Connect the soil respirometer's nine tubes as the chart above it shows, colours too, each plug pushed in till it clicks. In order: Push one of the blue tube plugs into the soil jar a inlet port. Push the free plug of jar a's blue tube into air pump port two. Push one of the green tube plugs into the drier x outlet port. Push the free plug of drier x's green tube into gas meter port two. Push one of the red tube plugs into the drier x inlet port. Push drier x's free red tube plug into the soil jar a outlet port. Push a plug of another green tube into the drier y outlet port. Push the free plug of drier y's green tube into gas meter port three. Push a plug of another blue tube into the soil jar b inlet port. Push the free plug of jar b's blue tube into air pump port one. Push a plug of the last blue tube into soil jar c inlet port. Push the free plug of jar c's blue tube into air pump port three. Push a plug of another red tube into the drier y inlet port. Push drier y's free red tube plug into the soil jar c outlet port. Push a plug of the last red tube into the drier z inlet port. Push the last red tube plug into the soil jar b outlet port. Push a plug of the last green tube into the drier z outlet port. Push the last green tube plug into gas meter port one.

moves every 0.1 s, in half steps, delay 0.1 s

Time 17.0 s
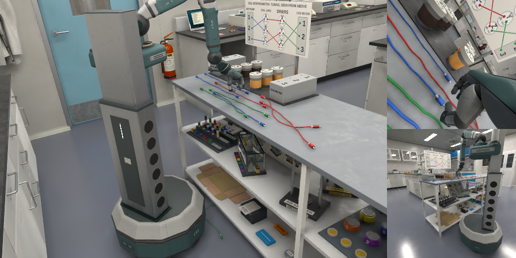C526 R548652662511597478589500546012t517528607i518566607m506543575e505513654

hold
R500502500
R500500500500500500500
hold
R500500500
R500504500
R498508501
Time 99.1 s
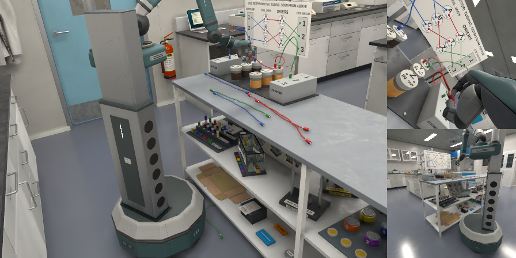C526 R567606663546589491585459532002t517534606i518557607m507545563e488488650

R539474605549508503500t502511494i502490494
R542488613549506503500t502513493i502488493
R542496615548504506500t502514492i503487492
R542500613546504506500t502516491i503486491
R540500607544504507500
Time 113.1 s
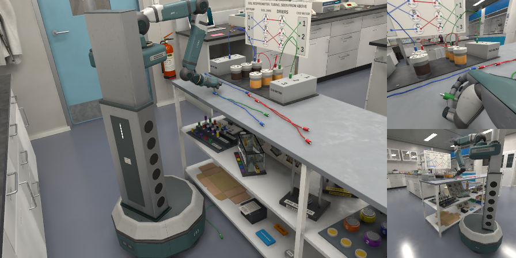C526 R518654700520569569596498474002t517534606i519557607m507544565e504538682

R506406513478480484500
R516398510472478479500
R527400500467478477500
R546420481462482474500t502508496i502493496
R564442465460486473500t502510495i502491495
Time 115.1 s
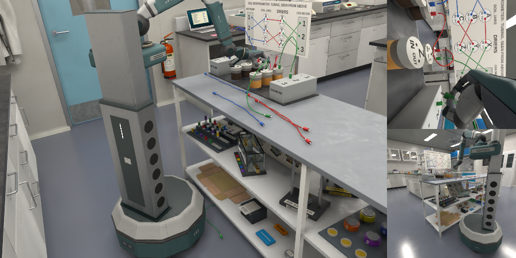C526 R591620663567566466566469569001t518535606i519557607m507545562e504510653

R524504568467476489500
R517502568474478489500
R514504565479482492500
R510506560481484491500
R509508554481484491500
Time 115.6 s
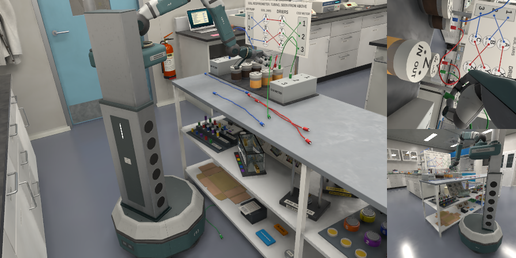C526 R597621680579550465548485587001t518535606i519557607m507545562e505516661

R509508549483486493500
R509510543486488494500
R507512536490490495500
R504518526492494496500
R501518516495496497500
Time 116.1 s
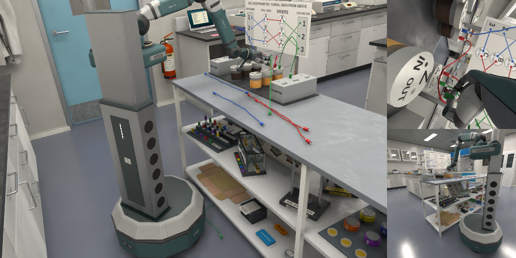C526 R600624691586540468537495593001t518535606i519557607m507545562e506522667

R498520507
R499516503
R500514500
hold
hold
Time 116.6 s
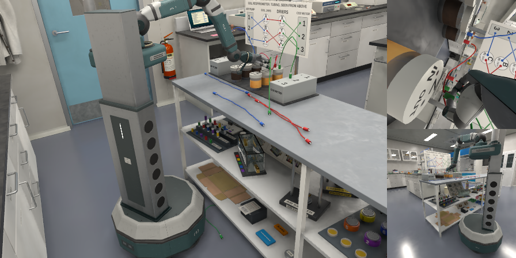C526 R600628693587539468536496593001t518535606i519557607m507545562e507527669

hold
hold
hold
hold
R499504503495498497500
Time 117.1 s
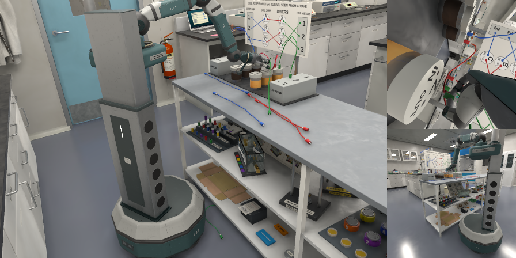C526 R600628693587539468536496593001t518535606i519557607m507545562e507527669

R499508504490496495500
R499510503
R498510501496498499500
R500510500
R500508500500500500500
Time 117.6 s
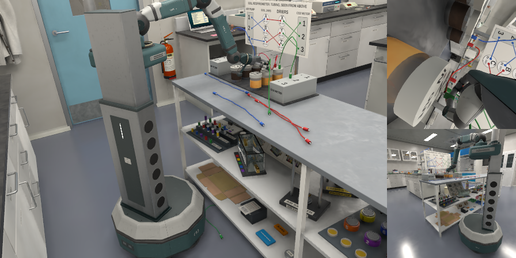C526 R600630693588535468534500594001t518535606i519557607m507545562e507529669

R500510500502502506500
R500512500503502510500
R497512499506504511500
R497514497506504513500
R497516497506504513500t502514493i503486491
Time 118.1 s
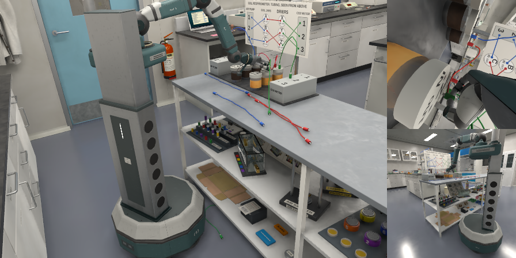C526 R600631693586541468535499593001t517535605i519558607m507545562e507529669

R497516497506504511500
R496520495
R496524495501502504500
R496526495
R496524493501502502500t503514492i503486492
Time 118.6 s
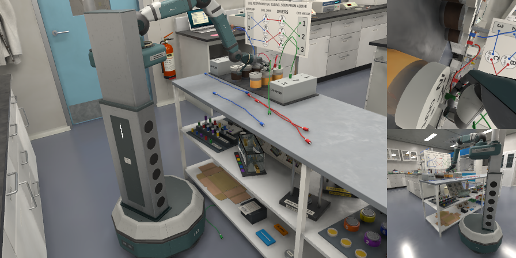C526 R600633693582547468538497593001t516536605i518558607m507545562e507529669

R496528493501502502500
R496530493
R496528495499500503500
R496528495
hold
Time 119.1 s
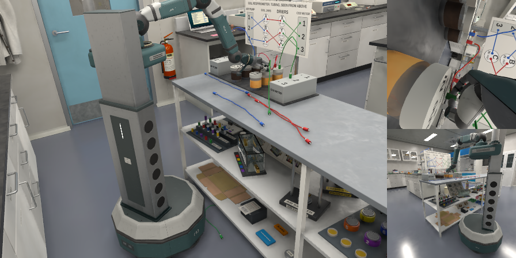C526 R600634693583546468538495592000t515537604i518559607m507545562e508530669

hold
hold
R497518497495498504500
R497510499493498504500
R499504498493498504500
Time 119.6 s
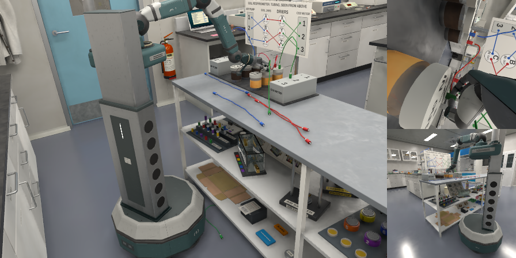C526 R600634693582547468538497592000t515537605i518559607m507545562e507529669

R500502500t503510495i502489494
Rt500504498i501496498
R499504498t499499500i500501500
Rt498497500i499503500
Rt499496501i500504500
Ri500503500
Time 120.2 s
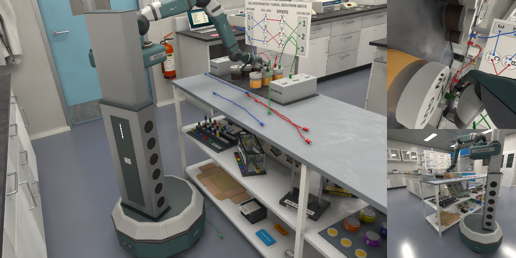C526 R599633693582547467537499593003t516535605i518561607m507545562e507528669

Rt500498500
Rm500499504
R498498501t501498500m500498507
R487492506500498500500t502498501i500501501m500499508
R474484510m500499507
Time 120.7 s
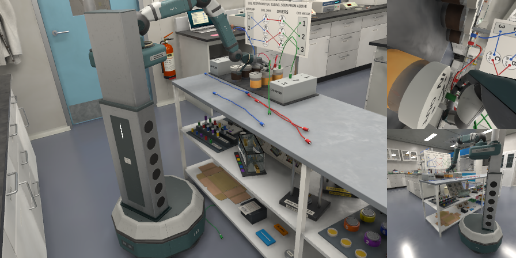C526 R599633693582547467537499593008t516531605i518563607m507544566e507528669

R454476508500496500500m499500505
R439470498501498504500
R426468471512506511500
R423472443520518517500i499500500m500500501
R439482419526526521500
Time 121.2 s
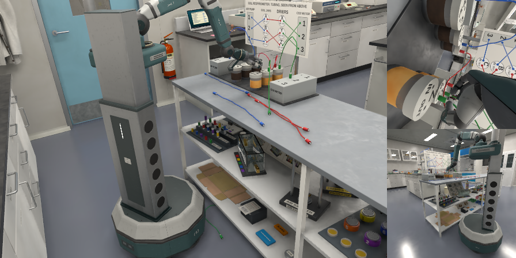C526 R586627692580551469537497593009t517529606i518564608m506543573e503516669

R458490406529532524500
R477496402530536522500
R489500399529538520500
R495504399529540520500
R502504401529540518500
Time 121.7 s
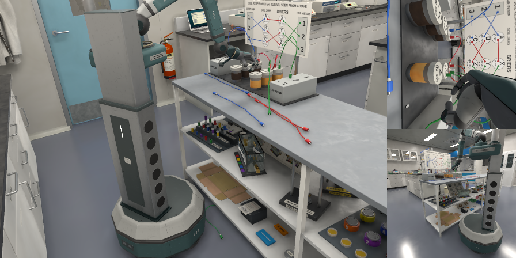C526 R574625668558574465564485575009t517529606i517564608m506543574e500504657

R505506402528540516500
R507506401528540514500
R507506401528540514500
R507504401527542512500
R507506401527542512500
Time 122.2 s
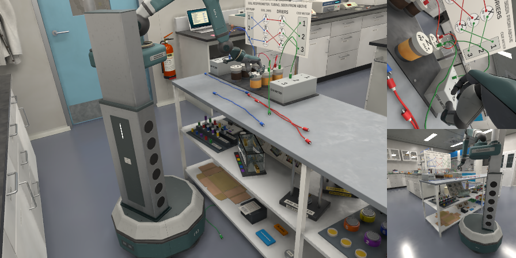C526 R574627643533590471589481541009t517529606i517565608m506543574e500502643

R505508404526542511500
R506510406526542509500
R506514406526542509500
R505522408526542509500
R504530413527542506500
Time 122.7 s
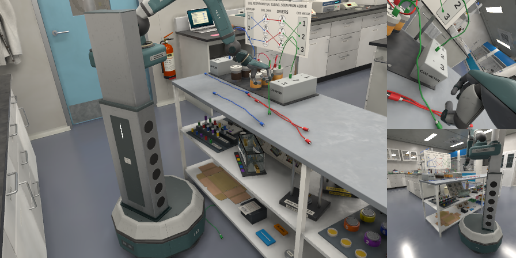C526 R576630618514598486599485498009t517529606i517565608m506543574e500504630

R506538425525540505500
R505546436523534505500
R505550448518528505500
R504552461515524502500
R504550472513520500500
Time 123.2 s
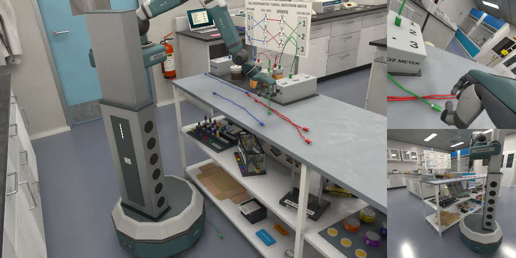C526 R577641601507600505592496462009t517529606i517565608m506543574e503514619

R505544482509514501500
R504538492505508503500
R503532501
R502522506500500500500
R502514506
